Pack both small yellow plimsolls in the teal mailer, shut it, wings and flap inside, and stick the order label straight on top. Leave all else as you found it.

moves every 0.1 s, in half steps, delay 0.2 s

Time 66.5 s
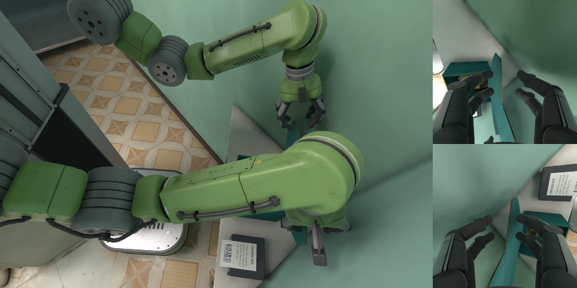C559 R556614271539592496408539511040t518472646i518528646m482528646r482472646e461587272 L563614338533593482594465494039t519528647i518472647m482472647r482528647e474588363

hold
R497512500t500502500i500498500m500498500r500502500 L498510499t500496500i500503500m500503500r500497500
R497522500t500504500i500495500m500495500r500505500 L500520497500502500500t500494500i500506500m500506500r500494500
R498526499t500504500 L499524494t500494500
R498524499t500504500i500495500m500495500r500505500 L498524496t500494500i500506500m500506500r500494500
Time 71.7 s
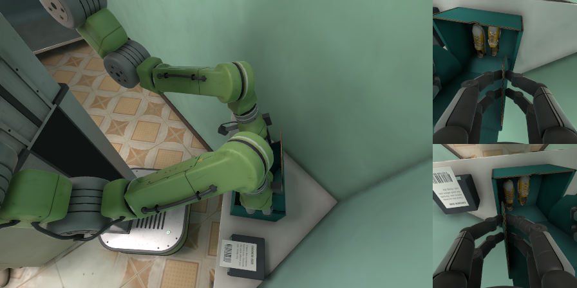C559 R534634288545589503516489598000t518492646i518506646m482507647r482493646e430603271 L539634324555582484509513599000t519506646i518492647m482492647r482507646e435597372

R480538500491494461500i500494497m500491495r500506498 L481540506501508458500
R487526498489490474500 L486528505505510474500
R495514496 L494514505504508485500
hold
R500500500500498497500 L500502500
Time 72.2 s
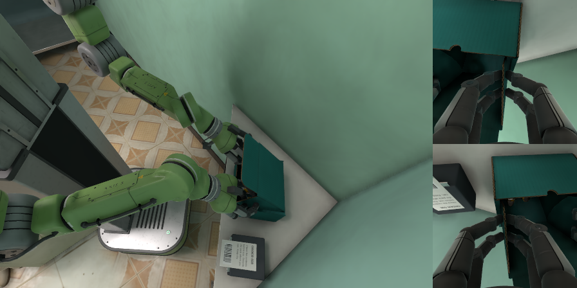C559 R529643288573569500508491599000t518492646i518506646m482507646r482492646e410601264 L534643326579558481517509598000t519506646i518492647m482492647r482507646e422599382

hold
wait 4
R500500500
hold
hold
Rt500502499i500497499m500495498r500503499 Lt500497499i500504498m500504498r500497499
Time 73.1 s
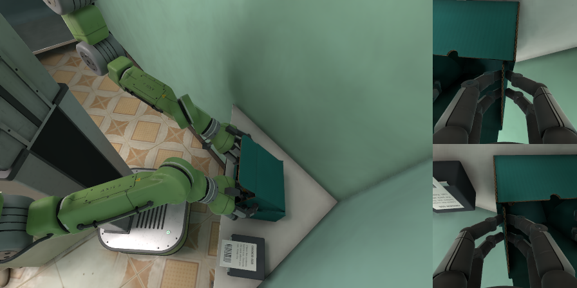C559 R529644288574567500507492599000t518491646i518507646m482507647r482492646e409601264 L534644326580556480519508598000t519507646i518491647m482492647r482507646e421599383

Rt500501500i500499500m500499500r500501500 Lt500501500i500501500m500501500r500499500
Rt500499500i500501500m500501500r500499500 Li500499500m500499500r500501500
Rt500498500i500502500m500502500r500498500 Lt500502500i500498500m500498500r500502500
Rt500498500i500502500m500502500r500498500 Lt500502500i500498500m500498500r500502500
Rt500497500i500503500m500503500r500497500 Lt500503500i500497500m500497500r500503500
Rt500492500i500509500m500508500r500492500 Lt500509500i500492500m500492500r500509500
Rm500508500 Lt500511500
R500500500t500496500 Li500495500
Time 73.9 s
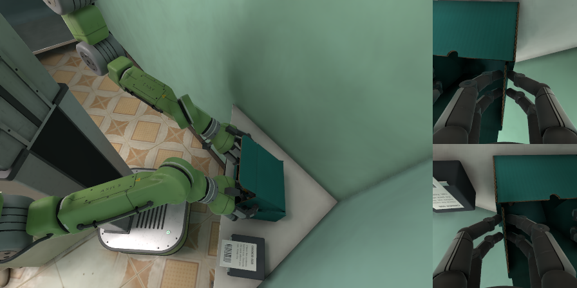C559 R529644288574567500507492599006t518488646i518510646m482510647r482489646e409601264 L534644326580556480519508598007t518511647i518488647m482489647r482511646e421599383

Ri500503500 Lt500502500
R492494501499500502500 L490494503502502501500t500499500
R477482500496498502500 L478484506504504501500t500498500
R463468503493494502500 L469476512503504502500
R454454508490492503500 L462470517495500506500
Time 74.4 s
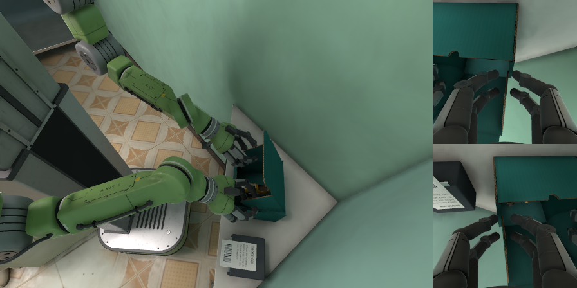C559 R527643288574568500506493600020t518482646i518517646m482518647r482482647e408601263 L532643326579557479521507598020t518519647i518482647m482482647r482518647e420598384

R448448513482484507500 L469476525480492513500
R447448521471474509500 L486490532468484519500
R449450525464466511500 L501500536462480521500
R453450527462462511500 L507506535458478523500
R463450530462460511500 L511506533458478523500
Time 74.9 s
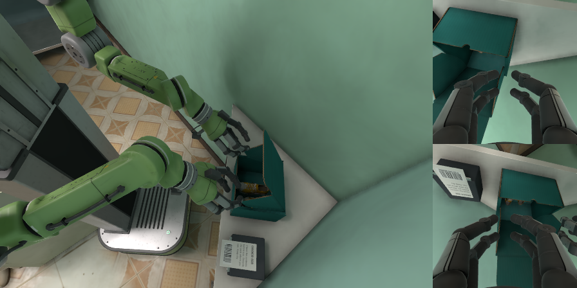C559 R515631292570571499490510599020t518482646i518517646m482518647r482482647e404597257 L526638332574562475512525596020t518518647i518482647m482482647r482518647e413594386

R476448532462460511500 L513506527459478525500
R492446534463460513500 L520506517461476526500
R509444539463460513500 L527506507461474529500
R523442542463458513500 L533506499463474530500
R531442543465458514500 L538506493465476531500
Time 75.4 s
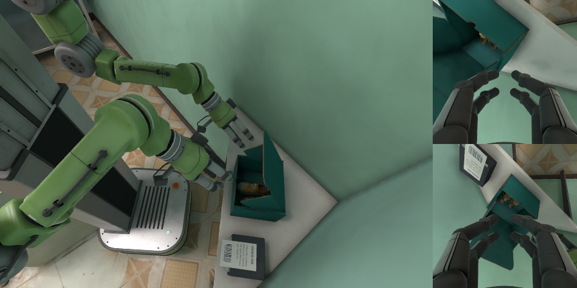C559 R508617299563578498454540580020t518482646i518518646m482518647r482482647e412597254 L529640339566566465482559579020t518518647i518482647m482482647r482518647e412594376

R536444539466458512500 L540508490465476531500e562514487
R538448536468458513500 L540506490466474532500e563516489
R540456530469458512500 L538506489466474532500
R543468522472458511500 L538506489466476532500
R541478515476464509500 L536506489467476531500
